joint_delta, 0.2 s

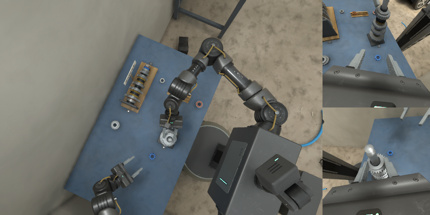R joints 81 31 -78 116 -54 17 -109, 414 1 226, -25 72 -64, 94 33 0, 44. L joints 106 39 -123 87 -41 59 -145, 513 204 208, -38 -66 -64, -87 50 0, 62. Torso joints 713. Camera 467 -16 1231, 5 -10 -99, -91 -41 0

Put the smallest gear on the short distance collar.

R503525507462499495505500 L499499499497500502498500
